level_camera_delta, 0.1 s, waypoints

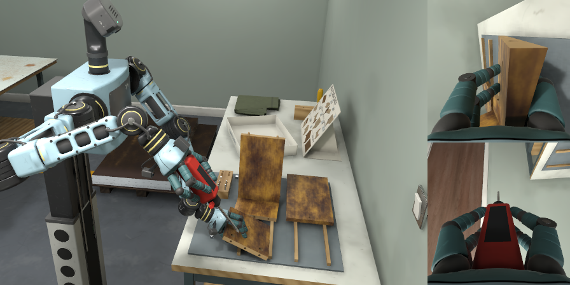R -14 534 851, 72 67 -17, 23 0 97, 35, tips 19 -26 129, 19 25 130, -19 25 130, -19 -25 130. L 122 972 1247, 89 44 -14, -44 90 6, 9, tips 19 23 129, 19 -2 129, -19 -2 128, -19 23 130. Base. Camera 1044, 1 44 90, 100 -1 0

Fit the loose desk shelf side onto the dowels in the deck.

R500499501500500500485t500530488i500454469m501456473r501545471 L496452501501500501491t500467483i500539459m500538462r500451465 B500500500
